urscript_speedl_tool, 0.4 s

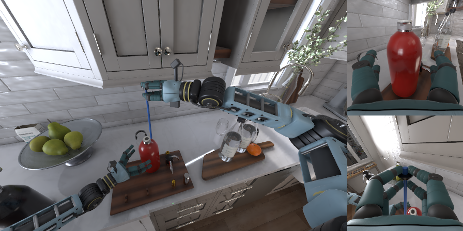R -94 168 382, -91 12 39, 41 21 89, 6, tips 19 -11 130, 19 11 130, -19 9 130, -19 -9 130. L -165 499 335, 64 0 77, 77 0 -64, 112, tips 19 66 131, 19 -66 131, -19 -66 131, -19 66 131. Base. Camera 663, 0 60 80, 100 0 0

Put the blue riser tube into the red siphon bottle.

speedl(in_tool([-0.074, -0.011, 0.038, 0.07, 0.12, -0.25]), a=5) # right
rq_move(255) # right
set_thumb([0.000, 0.000, 0.000]) # right
set_index([0.000, 0.000, 0.000]) # right
set_middle([0.000, 0.000, 0.000]) # right
set_ring([0.000, 0.000, 0.000]) # right
speedl(in_tool([0.000, -0.001, -0.001, 0.00, 0.00, 0.00]), a=5) # left
rq_move(0) # left
set_thumb([0.000, 0.000, 0.000]) # left
set_index([0.000, 0.000, 0.000]) # left
set_middle([0.000, 0.000, 0.000]) # left
set_ring([0.000, 0.000, 0.000]) # left
set_base([0.000, 0.000, 0.000])
